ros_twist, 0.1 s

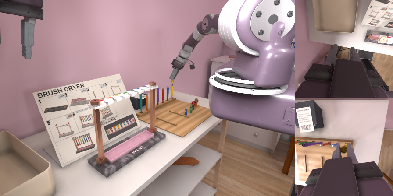R 587 -539 178, 42 5 -91, 10 -99 -1, 21. L 468 409 447, 24 12 -96, -16 -97 -16, 42. Base. Camera 18 573 486, 54 -77 -35, -82 -57 -1

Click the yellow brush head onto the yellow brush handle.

right_twist: {linear: {x: -0.004, y: -0.003, z: 0.000}, angular: {x: -0.04, y: 0.02, z: 0.01}}
right_gripper: {position: 0.000}
left_twist: {linear: {x: 0.000, y: 0.000, z: 0.000}, angular: {x: 0.00, y: 0.00, z: 0.00}}
left_gripper: {position: 0.042}
cmd_vel: {linear: {x: 0.000, y: 0.000}, angular: {z: 0.00}}
